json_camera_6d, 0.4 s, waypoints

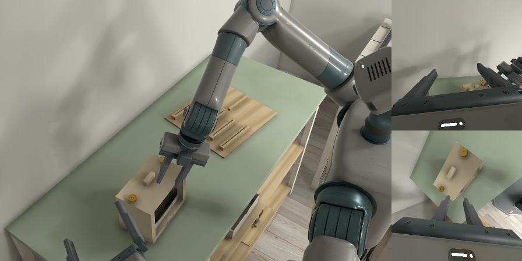R -78 144 1214, -35 66 66, 94 27 22, 42. L -224 214 939, -46 -55 70, 81 -59 7, 128. Base. Camera 1223, 4 -72 -70
{"right": {"position": [-0.078, 0.144, 1.214], "rotation": [0.029, -0.696, 0.717, 0.936, 0.271, 0.225], "gripper": 0.042}, "left": {"position": [-0.224, 0.214, 0.939], "rotation": [-0.378, -0.596, -0.709, 0.805, -0.589, 0.066], "gripper": 0.128}, "base": [0.000, 0.000, 0.000]}

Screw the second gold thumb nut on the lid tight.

{"right": {"position": [-0.065, 0.144, 1.214], "rotation": [-0.009, -0.706, 0.708, 0.927, 0.260, 0.271], "gripper": 0.042}, "left": {"position": [-0.224, 0.213, 0.940], "rotation": [-0.378, -0.597, -0.708, 0.805, -0.589, 0.067], "gripper": 0.128}, "base": [0.000, 0.000, 0.001]}
